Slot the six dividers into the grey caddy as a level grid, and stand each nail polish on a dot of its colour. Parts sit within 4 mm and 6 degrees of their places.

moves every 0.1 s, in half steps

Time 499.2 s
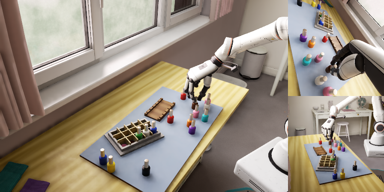C533 R572679524501600500401501488008t521550677i534579679m508579678r486557594l470556584e645563452

Ri499499499m500495499
Rt500505499i499497499m500499499
Rt501511497i499495498m500499498r500500498l500500498
Rt501513496i499493498m500498498r500500496l501500496
Rr500500496
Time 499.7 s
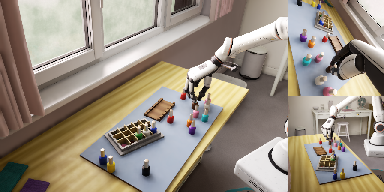C533 R572679524501600500401501488005t521552677i535578678m509577677r486557592l470556582e645563452

Ri498493498m500496499r500500496l501501496
R503496500r500500496l501501496
R503482500r500501496
R500462500r500501496l500501497
R498436499r500501496l500501497
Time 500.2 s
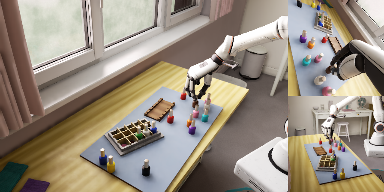C533 R572675524501600501401501488004t521552676i535578679m509577678r486557585l470557577e646563450

R498414496
R498400493t502511497i498492497r499501497l500501497
R493400490t502512497m500496498r499501497
R472422474500504497500t503513496i497491496m500495497r499502498l500501498
R449450454500506497500t503514496r500502498l500501499
